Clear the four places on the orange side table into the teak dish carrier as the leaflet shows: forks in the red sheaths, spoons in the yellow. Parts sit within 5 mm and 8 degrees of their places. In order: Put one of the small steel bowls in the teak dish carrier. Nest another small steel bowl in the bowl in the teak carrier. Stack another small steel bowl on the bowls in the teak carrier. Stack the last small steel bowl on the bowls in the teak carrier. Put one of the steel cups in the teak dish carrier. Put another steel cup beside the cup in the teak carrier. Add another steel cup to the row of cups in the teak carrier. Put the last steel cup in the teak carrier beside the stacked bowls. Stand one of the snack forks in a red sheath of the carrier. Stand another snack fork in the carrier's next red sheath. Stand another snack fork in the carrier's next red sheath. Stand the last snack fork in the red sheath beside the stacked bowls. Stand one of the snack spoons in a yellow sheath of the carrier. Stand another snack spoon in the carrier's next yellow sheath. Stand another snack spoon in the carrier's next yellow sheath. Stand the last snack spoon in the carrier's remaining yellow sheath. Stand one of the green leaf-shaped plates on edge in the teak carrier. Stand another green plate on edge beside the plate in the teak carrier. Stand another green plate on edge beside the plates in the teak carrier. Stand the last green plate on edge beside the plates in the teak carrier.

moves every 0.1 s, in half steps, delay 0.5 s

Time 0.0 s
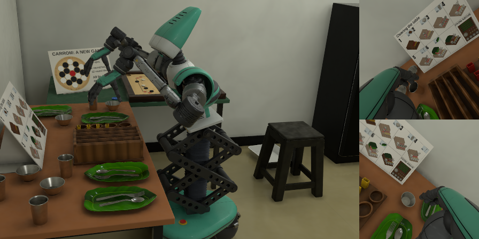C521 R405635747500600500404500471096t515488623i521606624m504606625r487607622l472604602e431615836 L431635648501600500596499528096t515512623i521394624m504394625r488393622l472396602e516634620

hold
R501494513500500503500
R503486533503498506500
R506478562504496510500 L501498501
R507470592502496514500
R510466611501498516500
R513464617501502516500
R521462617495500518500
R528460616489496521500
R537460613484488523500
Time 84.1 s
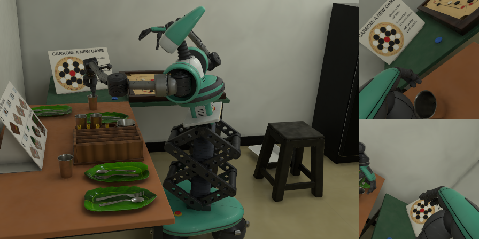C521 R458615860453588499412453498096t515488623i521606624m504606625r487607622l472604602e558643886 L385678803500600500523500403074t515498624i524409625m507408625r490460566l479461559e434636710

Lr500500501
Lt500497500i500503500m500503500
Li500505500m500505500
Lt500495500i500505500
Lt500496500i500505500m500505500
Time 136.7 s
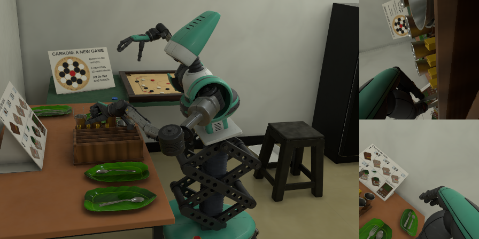C521 R440615776457588481419453465096t515488623i521606624m504606625r487607622l472604602e522643838 L404674683413548487516501401001t515466626i516445627m507456568r490459561l478460555e501656600

Li500504500r500500502
L507496502r500500502
L518488502l501501501e506490492
L528476504
L534458504
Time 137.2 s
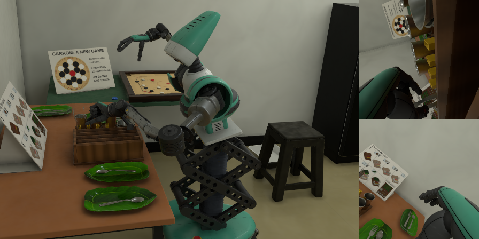C521 R440615776457588481419453465096t515488623i521606624m504606625r487607622l472604602e522643838 L404674683413548487516501401012t515471624i515433625m507457573r490460564l478460557e501656600

L531454504
L523460504
L513474502
L506490500
hold
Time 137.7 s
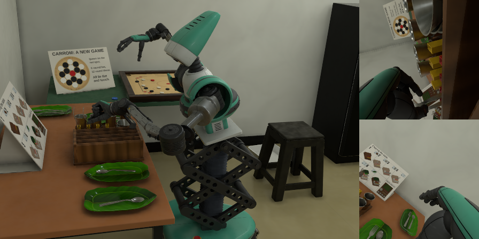C521 R440615776457588481419453465096t515488623i521606624m504606625r487607622l472604602e522643838 L408672684413548487516501401009t515470625i515437626m507457574r490460566l478461559e502654599

L500498500
hold
L501494499501496499500
L502484496502486496500
L505480490503474492500
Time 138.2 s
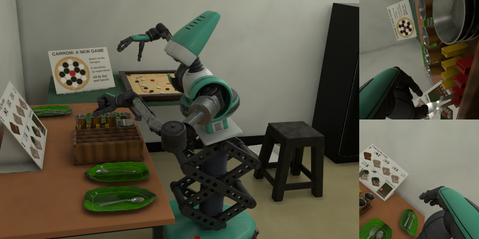C521 R440615776457588481419453465096t515488623i521606624m504606625r487607622l472604602e522643838 L413663684413548487516501401009t515470625i515437626m507457574r490460566l479461559e503651598

L509482481508460488500
L514490471510450485500
L517492465512446486500
L520494460513446488500e480496516
L523492454517446489500e484494512
L526486449520446492500e490496507
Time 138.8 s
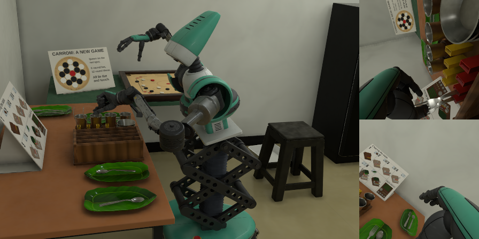C521 R440615776457588481419453465096t515488623i521606624m504606625r487607622l472604602e522643838 L414660682418552476529502404008t515470625i515437626m507457574r490460566l479461559e500651600

L530482444521446494500
L533474439523446498500
L541466432525448501500
L549454424531452504500
L557444417534458507500
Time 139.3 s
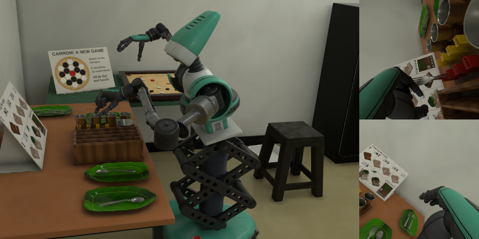C521 R440615776457588481419453465096t515488623i521606624m504606625r487607622l472604602e522643838 L419659672441565451568507427008t515470625i515437626m507457574r490460566l479461559e496651603

L561434416534468510500e567476454
L565426420532476511500e582470451
L568422426532484511500
L571422429531492512500
L565428437526498511500
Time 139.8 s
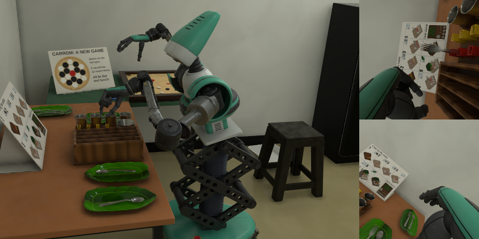C521 R440615776457588481419453465096t515488623i521606624m504606625r487607622l472604602e522643838 L430651654467578447593519470008t515470625i515437626m507457574r490460566l479461559e499650600

L556438451521500511500
L544448465515502508500e585480492
L539458472513502505500e533520500
L545456466517502506500
L560444455521504508500
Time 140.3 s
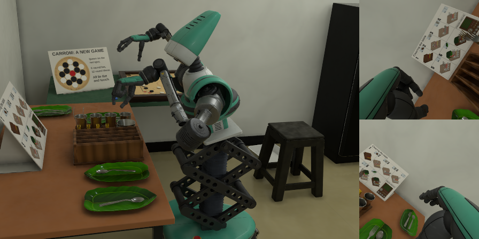C521 R440615776457588481419453465096t515488623i521606624m504606625r487607622l472604602e522643838 L448632634466588467594535497008t515470625i515437626m507457574r490460566l479461559e524643587

L577450450521506508500
L587472452520506506500e488560517
L571502464514504503500e509554516
L539528483507500502500e516550518
L513532496e512536513
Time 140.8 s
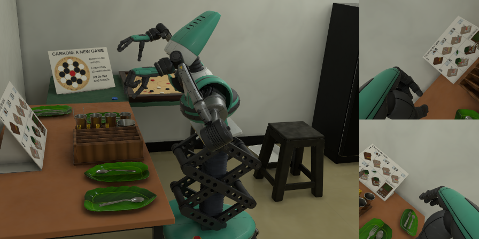C521 R440615776457588481419453465096t515488623i521606624m504606625r487607622l472604602e522643838 L461618625459589482591542502008t515470625i515437626m507457574r490460566l479461559e540644585

L501516499
hold
L500500500499500499500
hold
Rm500499500 L500500500
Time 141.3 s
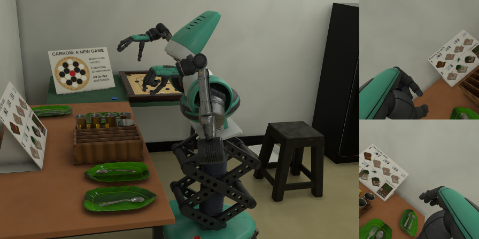C521 R440615776457588481419453465096t515488623i521606624m504606625r487607622l472604602e522643838 L478613616452588498588548505008t515470625i515437626m507456574r490460566l479461559e538661590

Ri498500500m500485500r500492501l500499501
Ri496500500m500453485r500462496l502480507
Ri495500500m501445465r502437471l505448498
Rm502458453r502446450l507438471
Ri498500500m502482464r502474451l505459452
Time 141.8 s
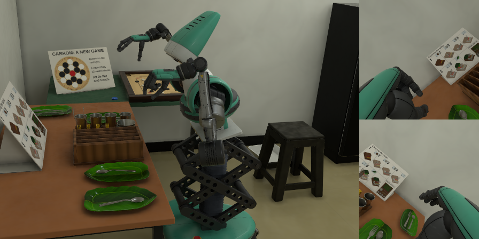C521 R440615776457588481419453465096t515488623i521606624m504606625r487607622l472604602e522643838 L478616615453588497588547505008t515470625i515437626m507456574r490460566l479461559e539663591

Rr501495473l502486464
Rl500499485
Rr500500498l501500498
R494506500500496497500t500505501i500495501r500501498l501501496
R486518499503488492500t500511501i500489501
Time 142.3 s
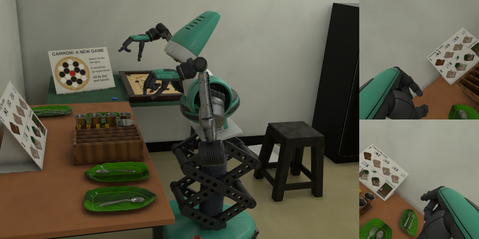C521 R440615776457588481419453465074t515488623i516605624m505549592r489544595l477552600e522643838 L478616615453588497588547505008t515470625i515437626m507456574r490460566l479461559e539663591

R472536496506476483500t500512501i500489501r500500499
R458556496508464476500t500513500i500488500l500500499
R448572494508454473500t500512500i500487500
R444582489507450472500t500513500i500487500
R445588485504450472500t500513500i500487500
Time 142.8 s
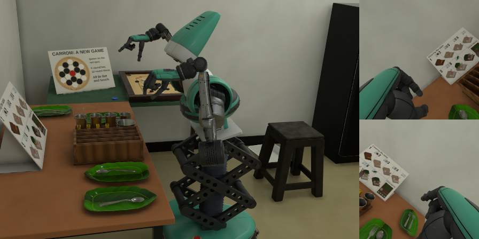C521 R439615776458589481419454464070t515489623i515604624m506543575r490540567l479538563e522643838 L478616615453588497588547505008t515470625i515437626m507456574r490460566l479461559e539663591

R447594481502448473500t500512500i500488500
R448598477502448473500t500510500i500488500
R452600471504448475500t500509500i500490500
R457602469504448475500t500509500i500496500
R462604465505448476500t500503500i500497500
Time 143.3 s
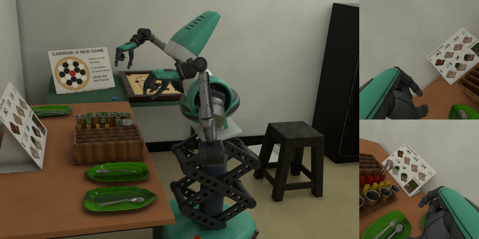C521 R429632774486596477429474434040t515509624i516583625m506543575r490540566l479539560e512637839 L478616615453588497588547505008t515470625i515437626m507456574r490460566l479461559e539663591

R466604463506446478500t500503500e386494439
R467602462505446479500t500506498i500492498m500500499l500500499e390500425
R469596461505448482500t500502500i500499500m500501500e393512411
R473594459508448485500t500506499i500494499m500500499e400524399
R477576464506454489500t501513497i502489497m500500497r500500497l501500498
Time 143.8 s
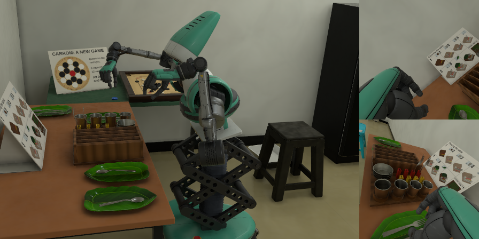C521 R418659767522596483465491407016t515525624i516567625m506543575r490540566l479539560e487631833 L478616615453588497588547505008t515470625i515437626m507456574r490460566l479461559e539663591

R485552473504466493500t500498501i500502501m500500501r500500501l501500500
R492530483503480497500i499506501m500500501r500500501
R499512493500492500500t499491502i498509502
Rl500500501
R500498500
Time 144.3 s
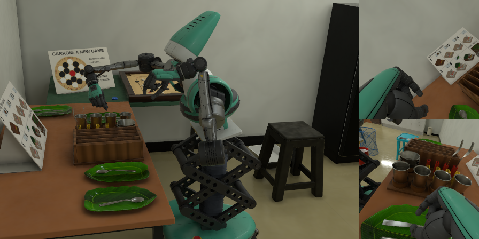C521 R410687758545589506514499401009t515530624i516563625m506544574r490540566l478539559e457633811 L478616615453588497588547505008t515470625i515437626m507456574r490460566l479461559e539663591

hold
R499500501
R497504506
R496506507501500501500
R497508506
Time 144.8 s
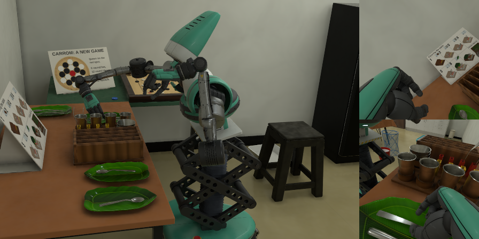C521 R408694754546587515531500405011t515528624i515565625m506543574r490540566l479539560e450637800 L478616615453588497588547505008t515470625i515437626m507456574r490460566l479461559e539663591

R497508503
R499510501
R500510500
R500510500
R500510500
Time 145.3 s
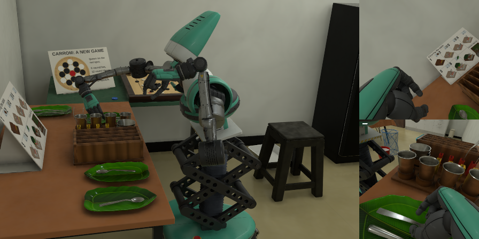C521 R407695755546588516531501405011t515528624i515565625m506543574r490540566l479539560e450638800 L478616615453588497588547505008t515470625i515437626m507456574r490460566l479461559e539663591

R500510500
R500510500
R501512501
R501498501
hold
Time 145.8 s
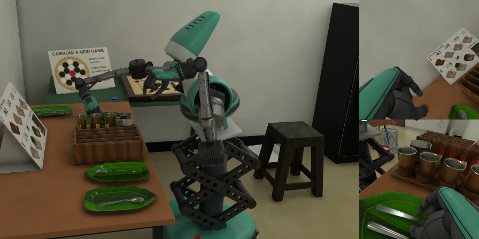C521 R407698756546588516531501405011t515528624i515565625m506543574r490540566l479539560e450639799 L478616615453588497588547505008t515470625i515437626m507456574r490460566l479461559e539663591

hold
hold
hold
hold
Rt500506500i500496500
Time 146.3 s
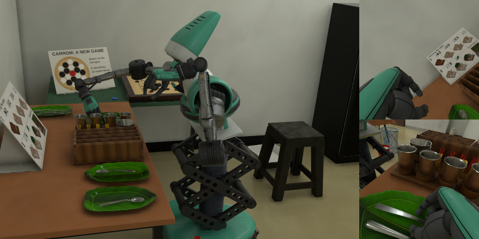C521 R407699756545588516531501405011t515528624i515565625m506543574r490540566l479539560e449639798 L478616615453588497588547505008t515470625i515437626m507456574r490460566l479461559e539663591

hold
Rt500506500i501495500
Rt500505500i501495500
Rt500504500i501495500
Rt500505500i500495500
Rt500505500i500495500
Rt500503499i500497499
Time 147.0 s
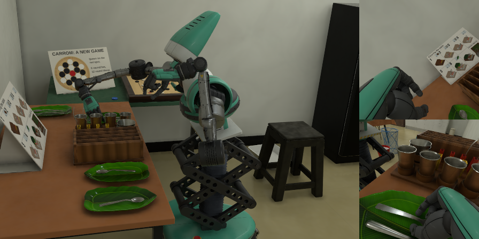C521 R407699756546588516531501405005t515533624i515562625m506543574r490540566l479539560e449639799 L478616615453588497588547505008t515470625i515437626m507456574r490460566l479461559e539663591

Rt500504498i501496498m500500498r500501498l500500498
Rm500500497r500500497
Rt500507498i501494498m500500497l501500497
Ri501494499m500500497r500500497
hold
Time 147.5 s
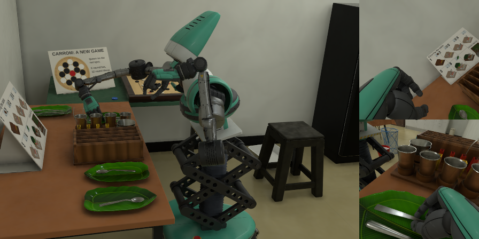C521 R407699756546588516531501405000t515537625i516557626m506543574r490540566l479539560e449639799 L478616615453588497588547505008t515470625i515437626m507456574r490460566l479461559e539663591

Rt501506499m500500498r500501498l500501498
hold
R500494500
R501482501
R501480501
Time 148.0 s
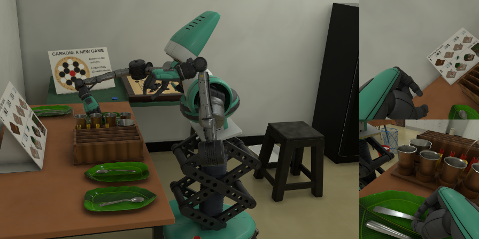C521 R407699756546588516531501405000t515538624i516557626m506544571r490540563l479539557e449639799 L478616615453588497588547505008t515470625i515437626m507456574r490460566l479461559e539663591

hold
hold
hold
R500476497498504504500
R502448493495508513500
R506416480492516527500
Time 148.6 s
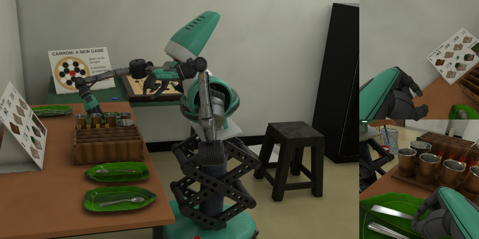C521 R407696756546588516531501405000t515538625i516557626m507544569r490541561l479540555e450639799 L478616615453588497588547505008t515470625i515437626m507456574r490460566l479461559e539663591

R511398468490522536500e550454571
R516390452490524542500
R521392437490522548500
R525402425491520552500
R527412415492518553500
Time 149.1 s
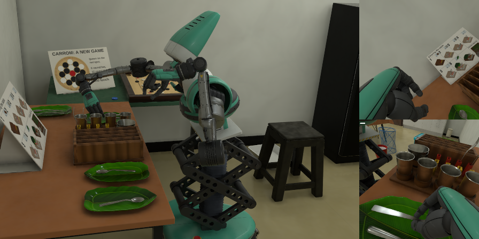C521 R407691755542590513528501404000t515538625i516557626m507544569r490541561l479540555e452636803 L478616615453588497588547505008t515470625i515437626m507456574r490460566l479461559e539663591

R526424405491512555500e515474510
R525436398491506558500e502472496
R524452390492500559500e489472485
R521466388492494559500
R515484387492490556500
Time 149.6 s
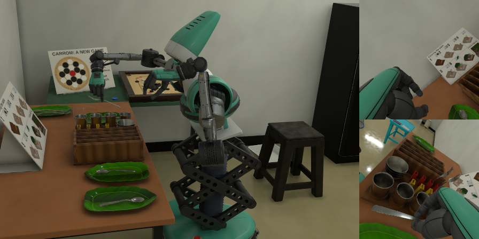C521 R410662737498600499507499400000t515538625i516557626m507544569r490541561l479540555e466625820 L478616615453588497588547505008t515470625i515437626m507456574r490460566l479461559e539663591

R511500391491488555500
R506518401490486548500
R502534417490486542500
R498542442493490531500
R496542466495494518500
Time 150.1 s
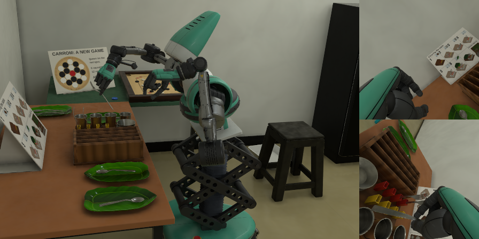C521 R415648711451587492507495400000t515538625i516557626m507544569r490541561l479540555e464619817 L478616615453588497588547505008t515470625i515437626m507456574r490460566l479461559e539663591

R495526486497498511500
hold
hold
R500500500
R500502500500498500500
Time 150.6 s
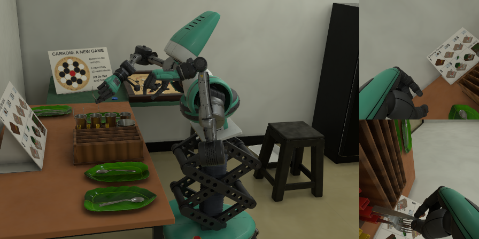C521 R416652687423560479521493403000t515538625i516557626m507544569r490541561l479540555e454622805 L478616615453588497588547505008t515470625i515437626m507456574r490460566l479461559e539663591

R503506503500496500500
R506512503500496503500
R506514503498494504500
R506514503498494504500
R504512502
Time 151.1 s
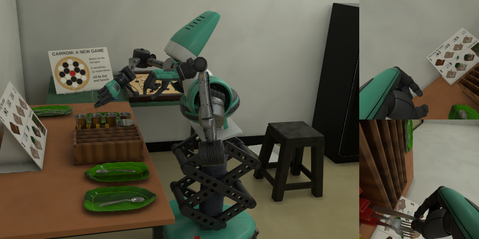C521 R415655685421556477523492403000t515538625i516557626m507544569r490541561l479540555e453625804 L478616615453588497588547505008t515470625i515437626m507456574r490460566l479461559e539663591

R503510500
R500510500
R500508500
R500504500
hold
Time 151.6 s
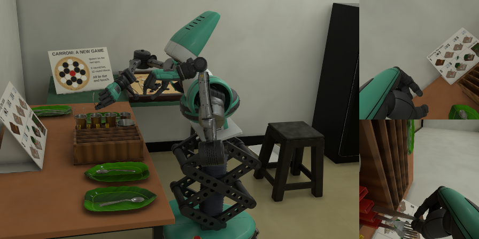C521 R416658685420554473527492404000t515538625i516557626m507544569r490541561l479540555e454627806 L478616615453588497588547505008t515470625i515437626m507456574r490460566l479461559e539663591

hold
R501516501501500501500
R501534501501500504500
R501542501500502506500e499526501
R501544501
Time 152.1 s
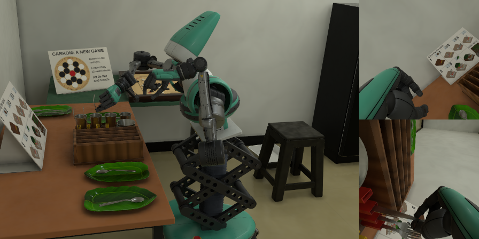C521 R417660685420554472528492404000t515538625i516557626m507544569r490541561l479540555e453628806 L478616615453588497588547505008t515470625i515437626m507456574r490460566l479461559e539663591

R504542502
R504536502
R504524502
R503514500t502506498m500500499
R503506500
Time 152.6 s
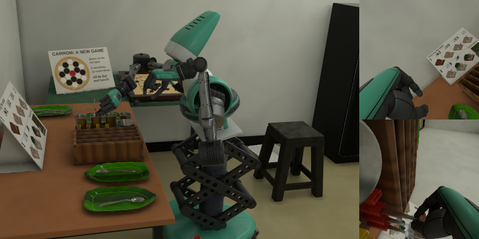C521 R417667686419552473527493404000t515538625i516557626m507544569r490541561l479540555e453634806 L478616615453588497588547505008t515470625i515437626m507456574r490460566l479461559e539663591

R501502501
R497502500500500500500
R493502498
R490502498
R490502498
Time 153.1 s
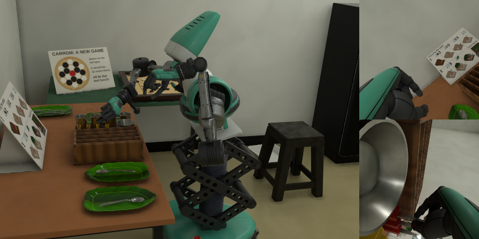C521 R418674686419551473527493404000t515538625i516557626m507544569r490541561l479540555e453638806 L478616615453588497588547505008t515470625i515437626m507456574r490460566l479461559e539663591

hold
hold
R500500500
hold
Rt502504499i501495499
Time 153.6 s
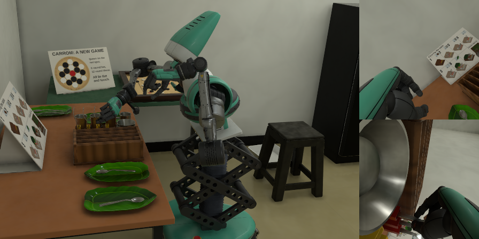C521 R417674685418551473527493404000t515538625i516557626m507544568r490541561l479540555e453638805 L478616615453588497588547505008t515470625i515437626m507456574r490460566l479461559e539663591

Rt500501500i500498500
Rt500499500i500501500
Rt500499500
Rt500498500i500502500
Rt501498500i500503500
Rt500495500i499505500m500500501r500500501l500500501
Rt500495499i499505499m500500502r500500502l500500502
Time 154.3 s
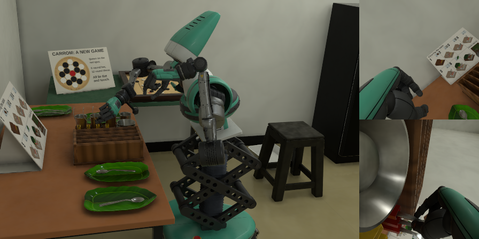C521 R416674685419551473527493404000t515538625i516557627m507544568r490541561l479540555e453638805 L478616615453588497588547505008t515470625i515437626m507456574r490460566l479461559e539663591

Rm500500505r500499503
Rt500498500m500499504r500499503l500500502
R503498500m500500502r500500502l500500502
R513492505m500500502r500500502
R524482508i500499500
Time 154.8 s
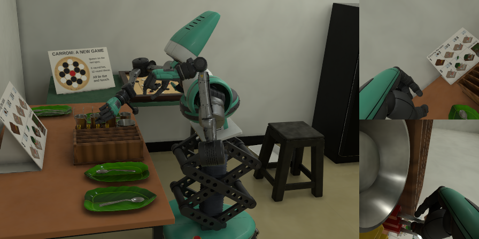C521 R416675685419551473527493404003t515534625i516560626m507544568r490541561l479540555e453638805 L478616615453588497588547505008t515470625i515437626m507456574r490460566l479461559e539663591

R531466510
R532454511l501499501
R525456509
R517466503e503474503
R507480502
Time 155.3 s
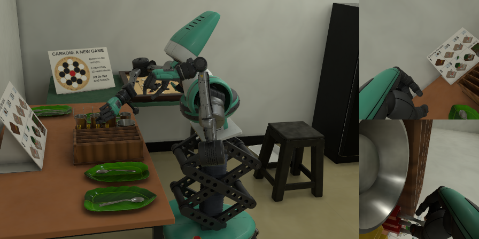C521 R417674686419551473527493404009t515530625i515564625m507543573r490540565l478540558e453638806 L478616615453588497588547505008t515470625i515437626m507456574r490460566l479461559e539663591

hold
hold
R500500500
R500498503t500498500i499502500
R498492518500506492500
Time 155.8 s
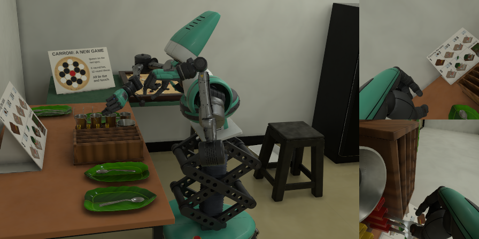C521 R424664688418551473527493404008t515530625i515563625m507543574r490540566l479539559e455632808 L478616615453588497588547505008t515470625i515437626m507456574r490460566l479461559e539663591

R494488541499512482500i500502500
R489498576500518467500i500501500
R486510606500524456500
R487518621499528452500
R487522624499528449500
R488522626499528449500
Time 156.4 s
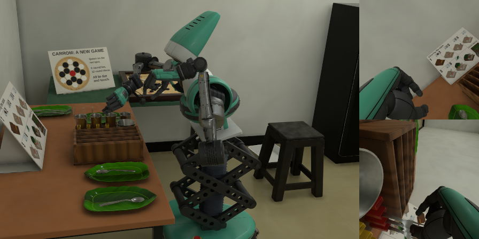C521 R424663690419553475525492404010t514529625i515564625m507543574r490540566l479539560e456631810 L478616615453588497588547505008t515470625i515437626m507456574r490460566l479461559e539663591

R490520627498526450500
R491518628497526453500
R491518628499526455500
R492518630499524457500
R495516630499522460500
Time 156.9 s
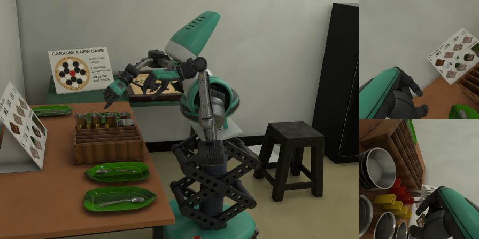C521 R421666718442580490499487401011t514528625i515565625m507543574r490540566l479539560e474630827 L478616615453588497588547505008t515470625i515437626m507456574r490460566l479461559e539663591

R495514630498522466500e543512511
R494512631500522470500e536512510
R495510633498520474500e531510507
R495508633497518479500e527506505
R495512630496514484500e517504503
